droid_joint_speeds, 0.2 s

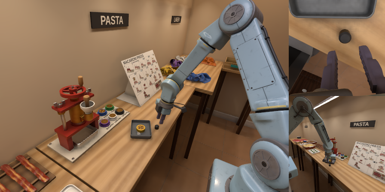R joints 53 40 28 122 -34 25 -54, 444 -204 59, 10 10 -99, 67 -74 -1, 31. Torso joints 584. Base. Camera 266 385 528, 38 -79 -48, -88 -46 7

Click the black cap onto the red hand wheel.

[-0.05, 0.08, -0.16, 0.04, -0.04, -0.18, 0.10, 0.56, 0.000, 0.000, 0.000, 0.00]
